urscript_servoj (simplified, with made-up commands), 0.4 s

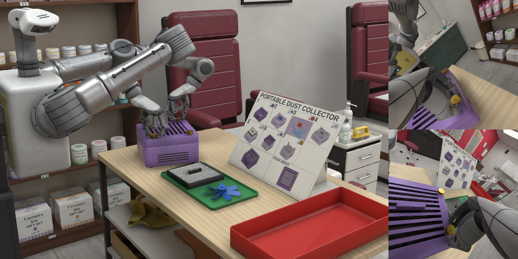R joints 113 24 -95 102 -87 98 -28, 478 14 135, 0 1 -100, 55 -84 0, 30, tips 15 28 134, 26 74 135, 7 74 136, -11 43 71. L joints 99 28 -112 39 -51 114 4, 665 146 133, 0 0 -100, 94 -33 0, 17, tips 16 -33 134, 26 -67 135, 7 -66 136, -11 -44 63. Torso joints 644. Base. Camera -277 -1427 669, 52 80 -31, 84 -55 -1
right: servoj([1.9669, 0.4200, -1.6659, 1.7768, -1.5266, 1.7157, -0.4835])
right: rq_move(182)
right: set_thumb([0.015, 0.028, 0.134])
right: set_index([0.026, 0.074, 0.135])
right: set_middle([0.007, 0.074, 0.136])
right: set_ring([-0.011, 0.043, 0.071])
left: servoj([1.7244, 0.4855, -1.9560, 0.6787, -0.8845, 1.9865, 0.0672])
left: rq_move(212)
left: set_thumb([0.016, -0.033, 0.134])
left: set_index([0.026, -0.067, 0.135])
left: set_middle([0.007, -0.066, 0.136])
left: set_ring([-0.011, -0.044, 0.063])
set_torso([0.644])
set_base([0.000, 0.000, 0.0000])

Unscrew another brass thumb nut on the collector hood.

right: servoj([1.9680, 0.3523, -1.8304, 1.4695, -1.0330, 1.7480, 0.0589])
right: rq_move(187)
right: set_thumb([0.015, 0.030, 0.134])
right: set_index([0.026, 0.073, 0.135])
right: set_middle([0.007, 0.072, 0.136])
left: servoj([1.6174, 0.6729, -1.8210, 0.8003, -0.5825, 1.7168, 0.9005])
left: rq_move(249)
left: set_thumb([0.016, -0.044, 0.131])
left: set_index([0.024, -0.060, 0.133])
left: set_middle([0.007, -0.059, 0.132])
left: set_ring([-0.011, -0.045, 0.061])
set_base([0.000, 0.000, -0.0001])
